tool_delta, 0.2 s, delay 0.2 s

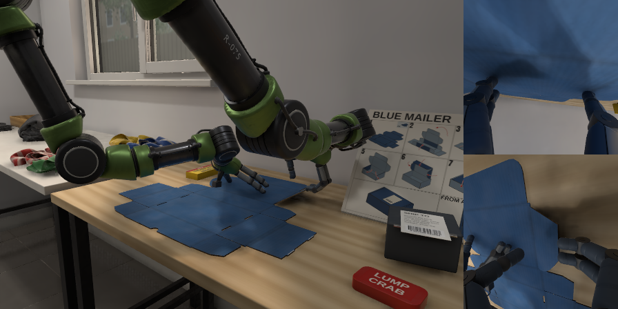R 202 283 915, -27 93 24, 71 36 -61, 45, tips 0 -32 129, 12 31 129, -12 31 129. L 47 311 1015, 53 69 49, -72 5 70, 126, tips 0 76 145, 12 -74 146, -12 -74 147. Base. Camera 330, 0 21 98, 100 -1 0

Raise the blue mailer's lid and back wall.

R500484500501499500492t500500500i500492500m500492500 L511500508500502499492t500493503i500501501 B500500500
